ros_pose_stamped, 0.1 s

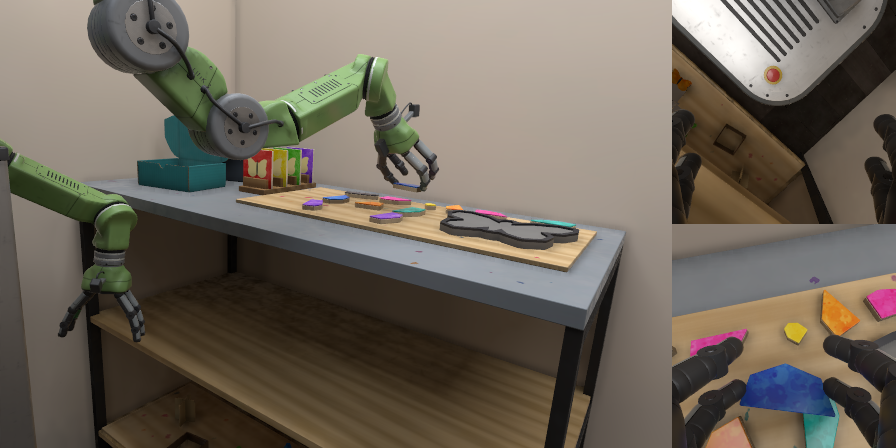R 639 -323 943, 62 -13 -78, -19 -98 1, 58, tips 18 -37 147, 18 37 146, -18 38 146, -18 -38 147. L 176 152 585, -14 0 -99, -70 71 10, 126, tips 18 74 147, 18 -74 147, -18 -74 147, -18 74 147. Base. Camera -277 -783 1058, 79 57 -22, 59 -80 5
right_pose: {position: {x: 0.6390, y: -0.3232, z: 0.9427}, orientation: {x: 0.938, y: -0.089, z: 0.333, w: 0.036}}
right_gripper: {position: 0.0580}
right_thumb: {thumb_x: 0.0184, thumb_y: -0.0372, thumb_z: 0.1468}
right_index: {index_x: 0.0184, index_y: 0.0368, index_z: 0.1465}
right_middle: {middle_x: -0.0184, middle_y: 0.0383, middle_z: 0.1465}
right_ring: {ring_x: -0.0184, ring_y: -0.0382, ring_z: 0.1465}
left_pose: {position: {x: 0.1755, y: 0.1516, z: 0.5851}, orientation: {x: 0.382, y: -0.922, z: -0.027, w: 0.066}}
left_gripper: {position: 0.1261}
left_thumb: {thumb_x: 0.0184, thumb_y: 0.0740, thumb_z: 0.1466}
left_index: {index_x: 0.0184, index_y: -0.0740, index_z: 0.1466}
left_middle: {middle_x: -0.0184, middle_y: -0.0740, middle_z: 0.1466}
left_ring: {ring_x: -0.0184, ring_y: 0.0740, ring_z: 0.1466}
base: {forward: 0.0000, left: 0.0000, turn_left: 0.000}

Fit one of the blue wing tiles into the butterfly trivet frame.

right_pose: {position: {x: 0.6217, y: -0.3882, z: 0.9425}, orientation: {x: 0.922, y: -0.190, z: 0.329, w: 0.078}}
right_thumb: {thumb_x: 0.0184, thumb_y: -0.0372, thumb_z: 0.1460}
right_index: {index_x: 0.0184, index_y: 0.0366, index_z: 0.1458}
right_middle: {middle_x: -0.0184, middle_y: 0.0272, middle_z: 0.1454}
right_ring: {ring_x: -0.0184, ring_y: -0.0268, ring_z: 0.1455}
left_pose: {position: {x: 0.1756, y: 0.1518, z: 0.5850}, orientation: {x: 0.382, y: -0.922, z: -0.027, w: 0.065}}
left_index: {index_x: 0.0184, index_y: -0.0741, index_z: 0.1465}
left_middle: {middle_x: -0.0184, middle_y: -0.0741, middle_z: 0.1465}
left_ring: {ring_x: -0.0184, ring_y: 0.0741, ring_z: 0.1465}
base: {forward: 0.0001, left: 0.0002, turn_left: 0.000}
